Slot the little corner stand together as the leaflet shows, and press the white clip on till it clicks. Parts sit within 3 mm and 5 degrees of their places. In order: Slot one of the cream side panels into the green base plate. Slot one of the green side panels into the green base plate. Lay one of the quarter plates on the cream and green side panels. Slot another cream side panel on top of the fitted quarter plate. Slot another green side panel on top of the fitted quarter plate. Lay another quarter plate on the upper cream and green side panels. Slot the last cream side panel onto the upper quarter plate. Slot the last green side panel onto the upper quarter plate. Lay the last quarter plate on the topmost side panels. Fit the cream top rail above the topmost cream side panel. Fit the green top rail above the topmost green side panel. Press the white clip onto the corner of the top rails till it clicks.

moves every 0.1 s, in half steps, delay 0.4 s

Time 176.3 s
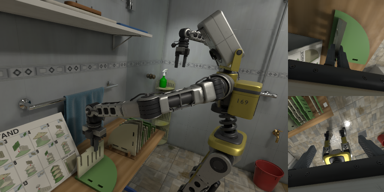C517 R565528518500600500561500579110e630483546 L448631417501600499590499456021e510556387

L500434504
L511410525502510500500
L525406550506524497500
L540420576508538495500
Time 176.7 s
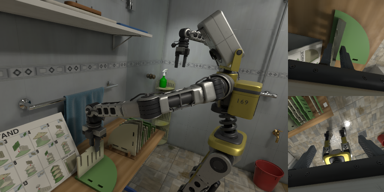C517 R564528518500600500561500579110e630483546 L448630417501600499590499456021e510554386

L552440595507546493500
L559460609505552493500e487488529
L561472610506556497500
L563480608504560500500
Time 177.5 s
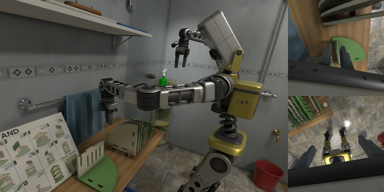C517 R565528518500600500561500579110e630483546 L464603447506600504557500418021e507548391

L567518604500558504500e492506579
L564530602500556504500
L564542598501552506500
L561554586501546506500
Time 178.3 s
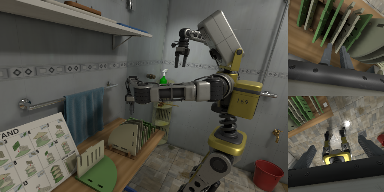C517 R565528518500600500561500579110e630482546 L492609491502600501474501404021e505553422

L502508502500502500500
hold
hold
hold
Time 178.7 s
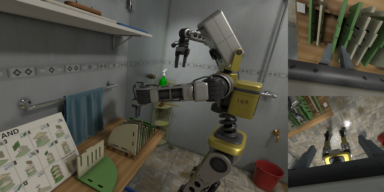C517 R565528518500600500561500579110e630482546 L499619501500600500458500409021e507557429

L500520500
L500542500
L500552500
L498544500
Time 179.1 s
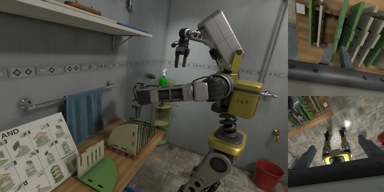C517 R565528518500600500561500579110e630482546 L499620501500600500457500410021e507557429

L500526500
hold
hold
L500500500500498500479
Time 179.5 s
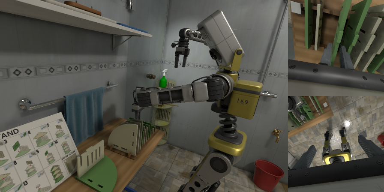C517 R564528518500600500561500579110e630482546 L499629501500600500457500410021e508562430

Le498492502
L500500500500500500500
hold
L500498500
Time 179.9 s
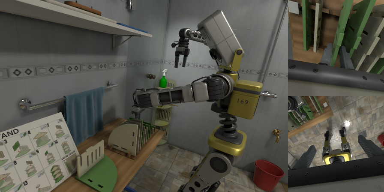C517 R565528518500600500561500579110e630482546 L499630501500600500458500409007e508562430

L500488500
L500472500
L500454502
L500438500
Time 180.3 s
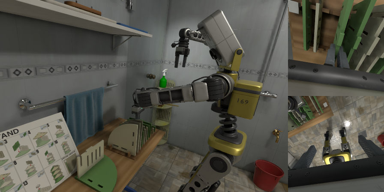C517 R565528518500600500561500579110e630482547 L499630501500600500458500409007e508561430

L500410500
L498386496500496500500
L490376485506482499500
L483380470512464497500e485450451
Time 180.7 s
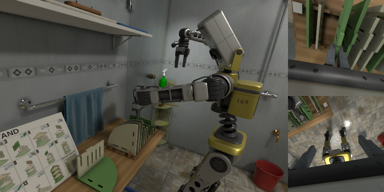C517 R564528518500600500561500579110e630482547 L499621501500600500458500409007e507558429

L471396449520438494500e486458425
L461414434523418494500
L453436414523408494500
L452456402519404492500
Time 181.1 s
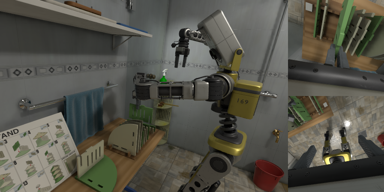C517 R565528519500600500561500579110e630482547 L497596497500600505470505405007e504547423

L451476392513404489500
L450488384509406487500
L452500380505410487500
L456508378501414486500
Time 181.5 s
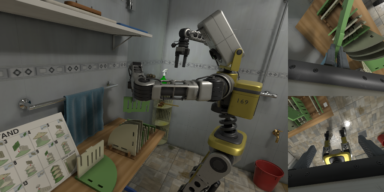C517 R565528518500600500561500579110e630482547 L488581480496598521534521408007e504544400

L458514378498416484500
L458516378496416484500
L460520377497416486500
L462522377497416486500
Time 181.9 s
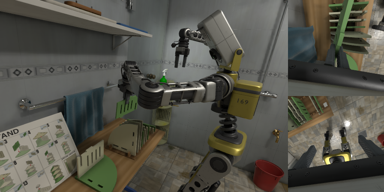C517 R565528518500600500561500579110e630482547 L478581455491597521585518451007e511543379

L464528377497416486500
L466530379495416486500
L470536378493416487500
L472540380493416489500
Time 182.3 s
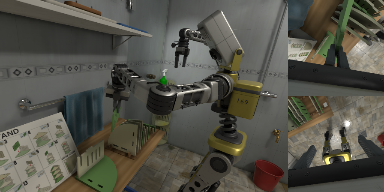C517 R565528518500600500561500579110e630482547 L469585429491599513599507510007e520542367

L475542388493420489500
L478542402493428491500
L485538433493452495500
L492530465496474496500
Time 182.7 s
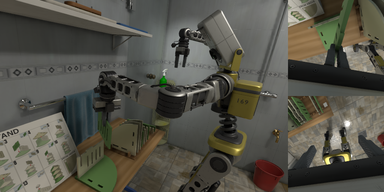C517 R565528518500600500561500579110e630482546 L462593403496600505575500566007e525541361

L497516486498490498500
hold
hold
hold
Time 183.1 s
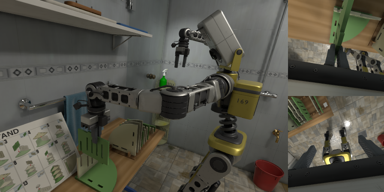C517 R564528518500600500561500579110e630482546 L459601387500600500545500590007e526542360

hold
L500516502502500500500
L500536502
L500550500502500502500
L500552500
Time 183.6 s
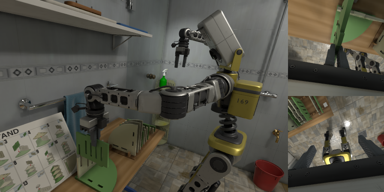C517 R565528518500600500561500579110e630482546 L459601387500600500544500590007e525542360

L500550500
L500544500
L500534500
L500524500
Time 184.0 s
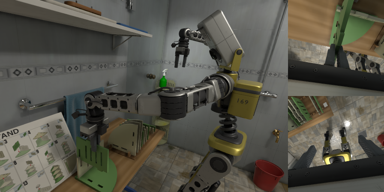C517 R564528518500600500561500579110e630482546 L459611387500600501543499590007e525543361

L500512500
hold
hold
hold
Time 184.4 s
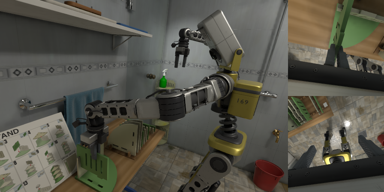C517 R564528518500600500561500579110e630482546 L459618387500600501543499590007e524545362

L500522500
L500546500
L500552500500500498500
L500542500
L500530500
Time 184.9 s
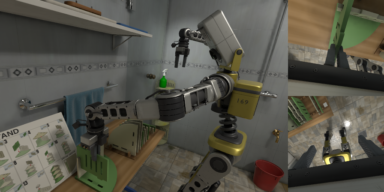C517 R565528518500600500561500579110e630482546 L459619387499600501543499590007e524545362

L502522500
hold
L500502500
hold
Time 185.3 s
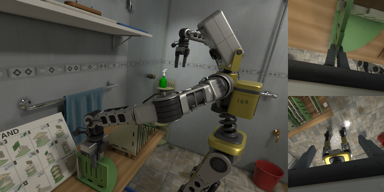C517 R564528518500600500561500579110e630482546 L459629387501600501544499590007e522548365

hold
L500504500500500500514
hold
L502504500
hold
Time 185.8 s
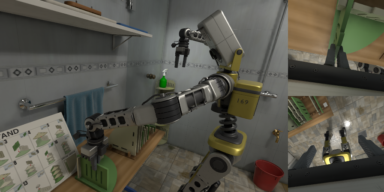C517 R565528518500600500561500579110e630482546 L459631387500600501543499590007e522549365

L500480498
L500448500
L503420510500500502500
L513402529498500504500
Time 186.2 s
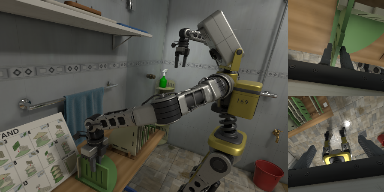C517 R564528518500600500561500579110e630482546 L459631387500600501543499590021e522549365

L523402550497500506500
L531410569497500506500
L536424583496500504500
L539436593496500502500
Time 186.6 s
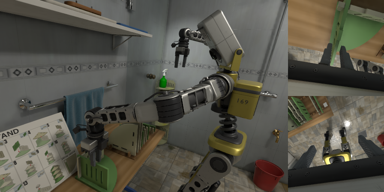C517 R564528518500600500561500579110e630482546 L459619388499600501544499590021e525544361

L542448600
L545456604498500498500
L547468608498500496500
L545478610500498496500e457512555
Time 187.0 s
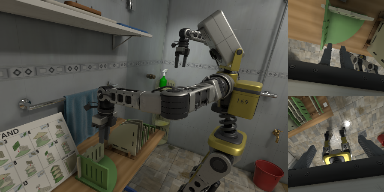C517 R565528518500600500561500579110e630482546 L466601404495600498543504590021e525542361

L545500606503498494500
L542522598505498493500
L534540575505498493500
L518542544
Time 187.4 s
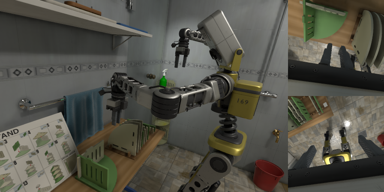C517 R565528518500600500561500579110e630482546 L476592426495600496543505590021e517545370

L508532517504500498500
hold
hold
L500500500
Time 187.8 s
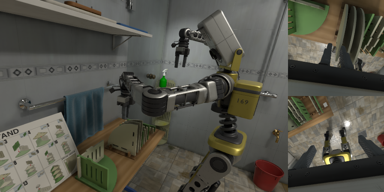C517 R564528518500600500561500579110e630482546 L484597444499600499542501591021e512549379

hold
L500512500
L500530498
L500546498
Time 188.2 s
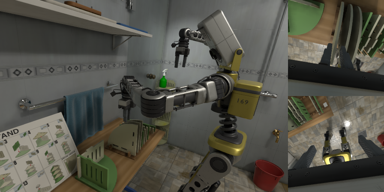C517 R565528518500600500561500579110e630482546 L484600446500600500542500591021e512550379

L500556500
L500554500
L500546500
L500530500
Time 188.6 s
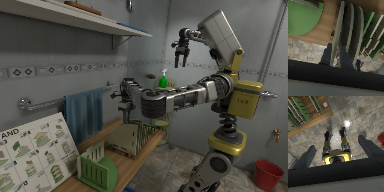C517 R565528518500600500561500579110e630482547 L484606445500600500542499591021e513551379

L500514500
hold
hold
L500500500498500500479
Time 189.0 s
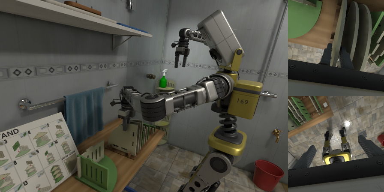C517 R565528518500600500561500579110e630482547 L484615445500600500542499591021e513554379

hold
L500500500500500500500
hold
L500496500
L500472500
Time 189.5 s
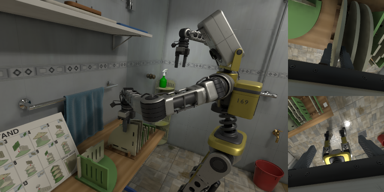C517 R565528518500600500561500579110e630482547 L484616445500600500542500591007e513554380

L498442498501500506500
L484414481499502532500
L470398459498502560500
L460406440494504583500
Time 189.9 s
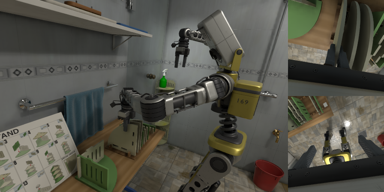C517 R564528518500600500561500579110e630482547 L484615445500600500542500591007e513554379

L457426428489508594500
L460452420477514589500
L463470413462516580500
L469492409447518570500
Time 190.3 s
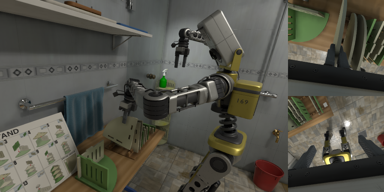C517 R564528518500600500561500579110e630482546 L480597440470595499541514590007e518546369

L473510406436522561500
L479526410433526553500
L486538419435532549500
L493554434442544546500
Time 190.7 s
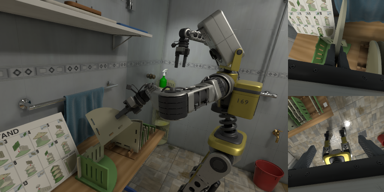C517 R565528518500600500561500579110e630482546 L472588422419558489529555578007e529541357

L503572449450556539500
L512588463457566530500
L520596474462568522500
L519584484473552513500
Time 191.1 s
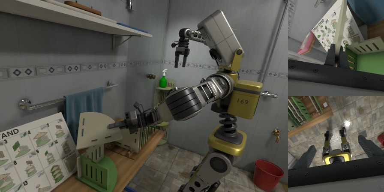C517 R565528518500600500561500579110e630482547 L468595403402517491512592538007e533539354

L511560493485530508500
L504528498492512505500
hold
L500498500500500500500
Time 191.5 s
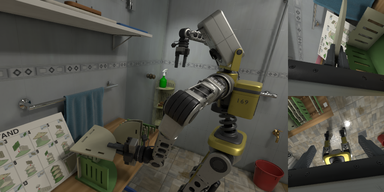C517 R564528518500600500561500579110e630482547 L471614395406500535502600505007e531546356

hold
L498498500
L498506500
L498514502502498502500
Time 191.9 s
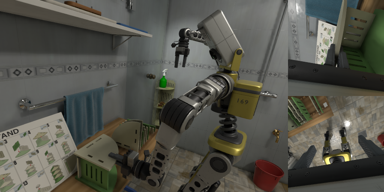C517 R565528518500600500561500579110e630482546 L472620395410500544500600499007e530549357

L498518502
L498516500
L500510500
hold
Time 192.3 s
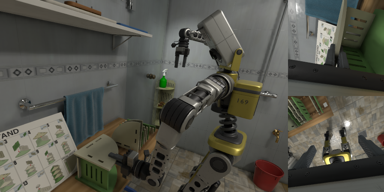C517 R565528518500600500561500579110e630482547 L472621395410500544500600500007e530551358

hold
L500502500500500500514
hold
hold
